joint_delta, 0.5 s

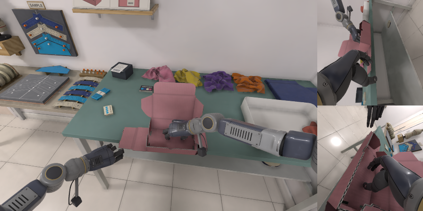R joints 25 78 -109 71 110 -27 -67, 566 -3 819, 37 5 -93, -1 100 5, 47, tips 14 15 125, 23 76 126, 6 77 125, -10 40 66, -22 39 60. L joints 107 54 -121 103 111 -23 -121, 442 256 813, 72 3 -69, -27 93 -25, 44, tips 15 -17 125, 24 -76 125, 6 -76 125, -10 -40 66, -22 -39 59. Torso joints 554. Base. Head 8 42. Camera 111 12 1423, 74 10 -67, 14 -99 0

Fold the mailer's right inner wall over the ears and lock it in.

R494486499483500496487498t504505500i503506500r500501500l500500500 L410587519523528547640525t500516500i500483500m500483500r500500500l500501500 T498 B500500500 E500500
